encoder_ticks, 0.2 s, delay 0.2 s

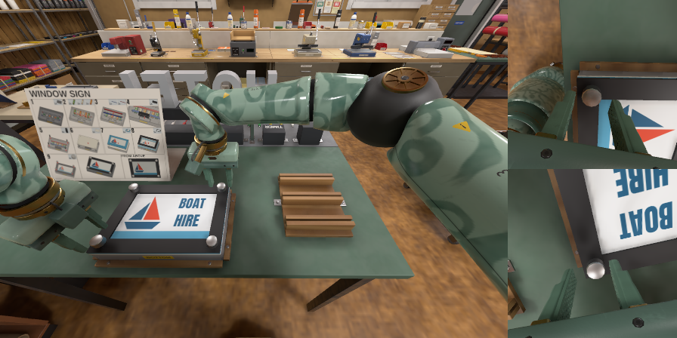R joints 115 -8 -106 69 -99 94 -134, 494 94 97, 0 0 -100, 1 100 0, 42. L joints 111 87 -98 137 127 -111 163, 343 355 92, 1 1 -100, 98 -21 0, 42. Torso joints 262. Base. Head 0 44. Camera 180 0 450, 72 0 -69, 0 -100 0
3351,1957,839,2836,925,3115,518,42,3316,3041,929,3601,3498,782,3905,42,262,0,0,2048,2049,2549

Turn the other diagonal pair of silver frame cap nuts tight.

3346,1948,826,2810,935,3108,304,42,3315,3042,929,3601,3496,784,3914,42,262,0,0,2048,2048,2549
